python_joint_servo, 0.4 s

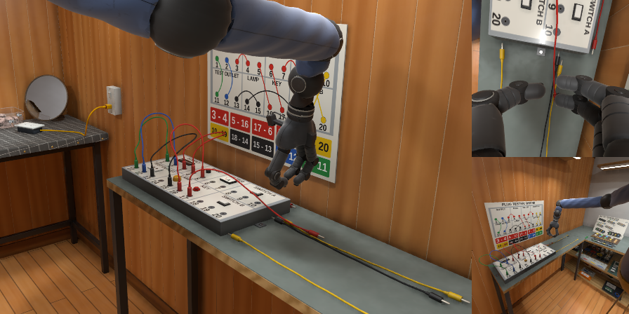R joints 65 33 -73 66 -76 -9 101, 907 -240 131, 3 22 -97, 96 26 9, 13, tips 0 -19 159, 15 17 160, -15 17 160. Torso joints 929. Base. Camera 244 -1148 546, 47 83 -30, 87 -49 1
arm.servo_j([1.137, 0.583, -1.276, 1.156, -1.327, -0.165, 1.759])
arm.gripper.move(0.013)
arm.move_thumb(0.000, -0.019, 0.159)
arm.move_index(0.015, 0.017, 0.160)
arm.move_middle(-0.015, 0.017, 0.160)
torso.move(0.929)
base.move(0.000, 0.000, 0.000)

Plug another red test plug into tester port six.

arm.servo_j([1.233, 0.481, -1.503, 1.030, -1.293, -0.343, 1.712])
arm.move_thumb(0.000, -0.019, 0.158)
